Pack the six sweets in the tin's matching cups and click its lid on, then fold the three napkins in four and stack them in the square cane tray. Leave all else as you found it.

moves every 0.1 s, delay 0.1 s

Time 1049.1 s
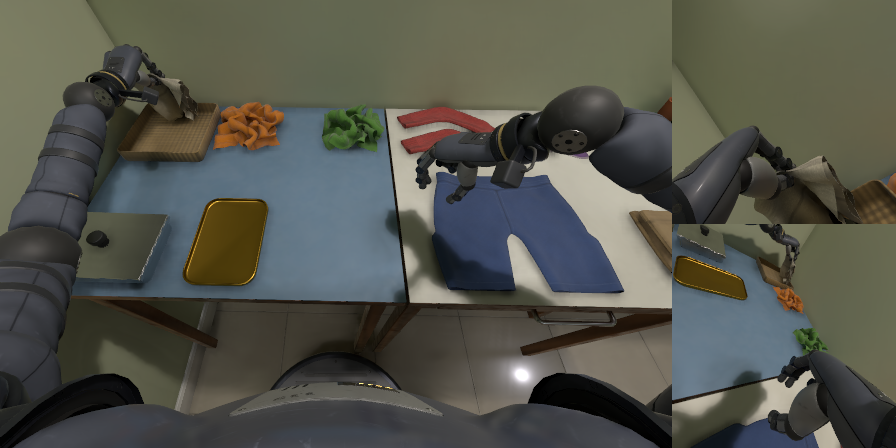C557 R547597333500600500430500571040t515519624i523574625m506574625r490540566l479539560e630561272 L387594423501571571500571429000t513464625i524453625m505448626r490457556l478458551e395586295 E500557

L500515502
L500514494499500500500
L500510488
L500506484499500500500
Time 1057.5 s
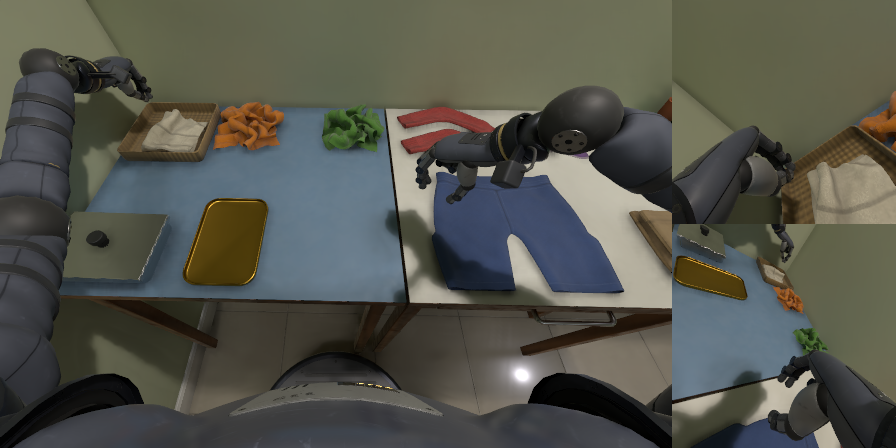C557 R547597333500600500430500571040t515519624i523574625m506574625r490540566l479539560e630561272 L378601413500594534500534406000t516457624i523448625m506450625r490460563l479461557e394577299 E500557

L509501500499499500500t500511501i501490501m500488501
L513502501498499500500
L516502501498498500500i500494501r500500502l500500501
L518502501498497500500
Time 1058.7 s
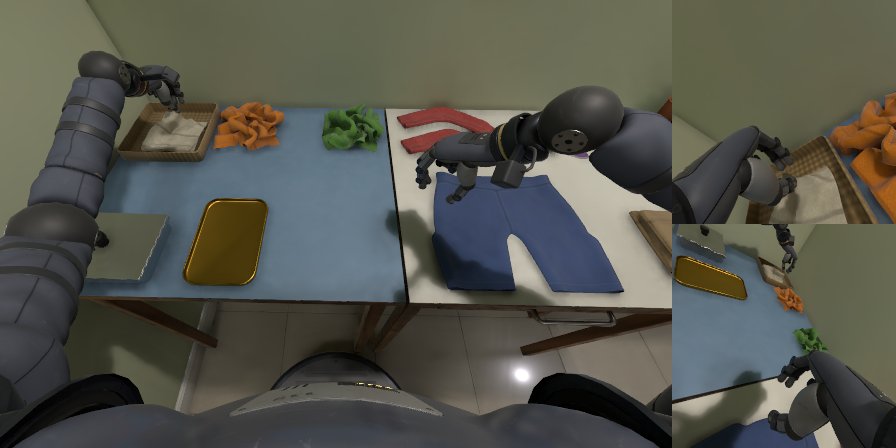C557 R547597333500600500430500571040t515519624i523574625m506574625r490540566l479539560e630561272 L396609414498597525509526404014t516468624i524438626m506438626r490460566l479461559e401583300 E500557

L504518501499498500500
L500519502500498500500
L496517502500498500500
L492514502500498500500
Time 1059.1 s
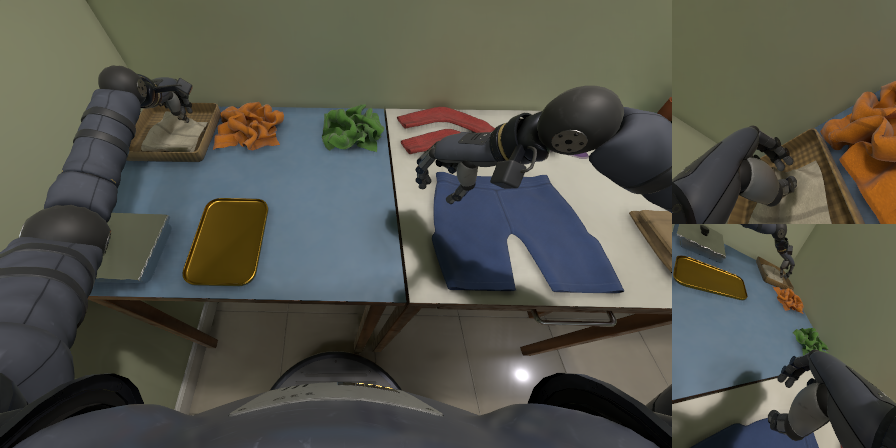C557 R547597333500600500430500571040t515519624i523574625m506574625r490540566l479539560e630561272 L397617415497597524512524404014t516468624i524438626m506438626r490460566l479461559e403585301 E500557

L487508503501498500500
L483503503
L481500503501499501500
L481500502
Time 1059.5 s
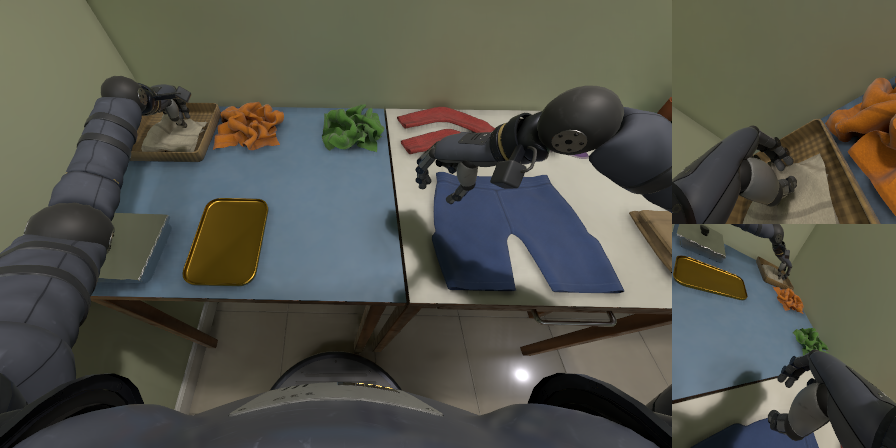C557 R547597333500600500430500571040t515519624i523574625m506574625r490540566l479539560e630561272 L390620416497597525514525404014t516468624i524438626m506438626r490460566l479461559e403583302 E500557

L481500502501499500500
L481500502501499500500
L482499502501499500500
L482500502501499500500
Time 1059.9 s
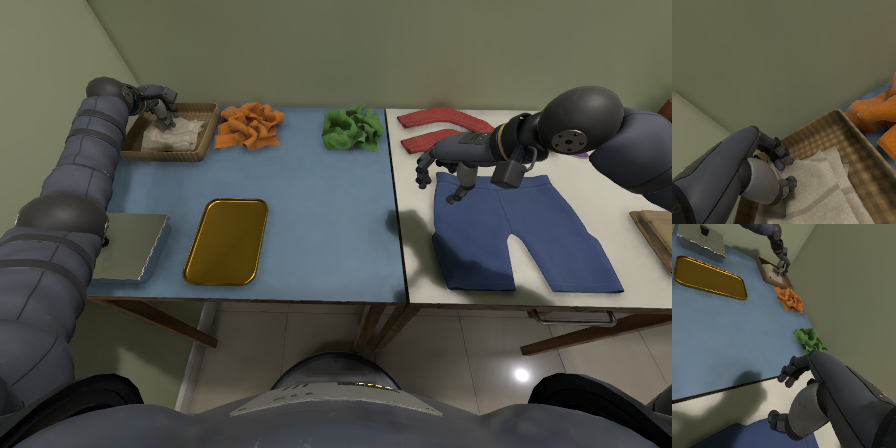C557 R547597333500600500430500571040t515519624i523574625m506574625r490540566l479539560e630561272 L382620417496596526515526405014t516468624i524438626m506438626r490460566l479461559e403579304 E500557

L484500502
L488500502
L493499501501499501500
L496499500
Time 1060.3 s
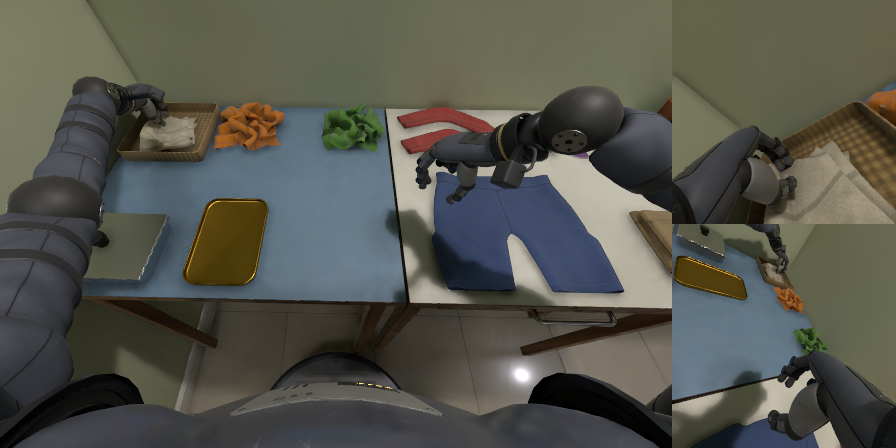C557 R547597333500600500430500571040t515519624i523574625m506574625r490540566l479539560e630561272 L376620418496596527516527405014t516468624i524438626m506438626r490460566l479461559e404575306 E500557

hold
hold
hold
L500498500
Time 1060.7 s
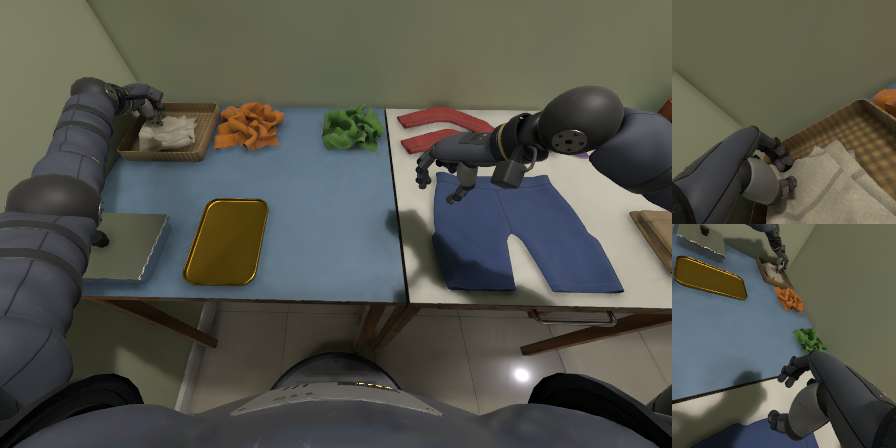C557 R547597333500600500430500571040t515519624i523574625m506574625r490540566l479539560e630561272 L375620418495596527517528405014t516468624i524438626m506438626r490460566l479461559e404575306 E500557

L500495499
L501489498
L501485497501501500500
L500481496502501500500
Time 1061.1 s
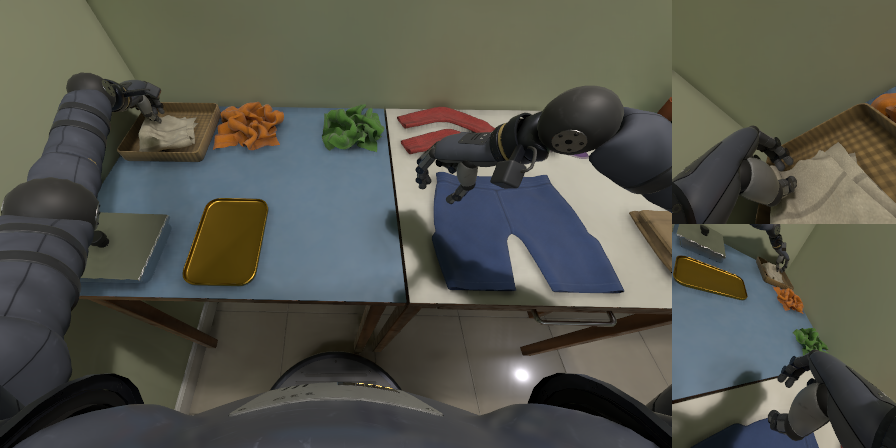C557 R547597333500600500430500571040t515519624i523574625m506574625r490540566l479539560e630561272 L375616417495596528516528405014t516468624i524438626m506438626r490460566l479461559e402576304 E500557

L500480494502502500500
L500479492503503500500
L500481490503504500500
L499483492502503500500
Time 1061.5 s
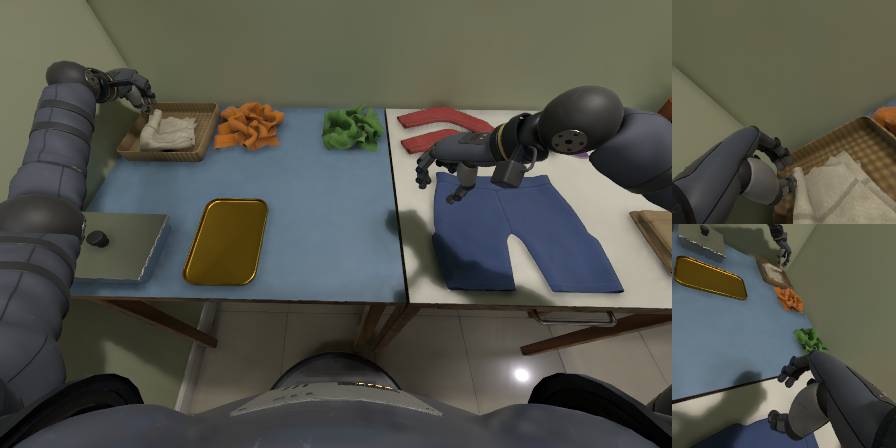C557 R547597333500600500430500571040t515519624i523574625m506574625r490540566l479539560e630561272 L375607414496595532512532406014t516468624i524438626m506438626r490460566l479461559e396579299 E500557

L499487494502502500500e489500492
L500492496501502500500
L499495497
hold
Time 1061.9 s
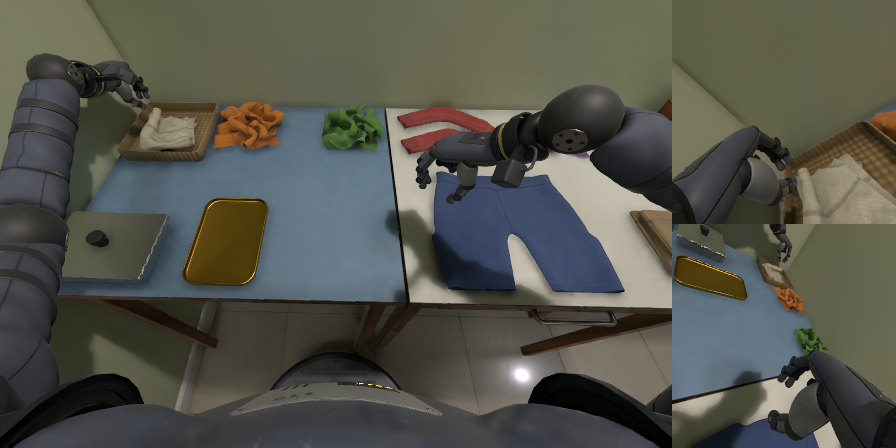C557 R547597333500600500430500571040t515519624i523574625m506574625r490540566l479539560e630561272 L375602412497594534510534406014t516468624i524438626m506438626r490460566l479461559e393579297 E500557

hold
hold
L500501501t499494500i500507500m500506500
L500502503499499501500
L500504505497498502500i500508499m500506500
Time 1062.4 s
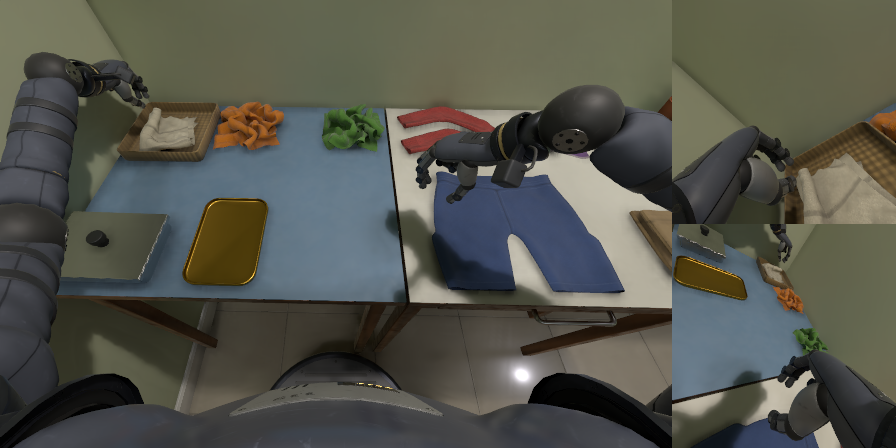C557 R547597333500600500430500571040t515519624i523574625m506574625r490540566l479539560e630561272 L375603413496594533510533406006t515464625i524443626m506442626r490460566l479461559e394579297 E500557

L500506507495498502500t500495500i500507499m500506500
L500508508494498502500t500495500m500506500
L500509508493497503500i500502500m500502500
L500510507495498502500t501494498i499503499m500503498r500500499
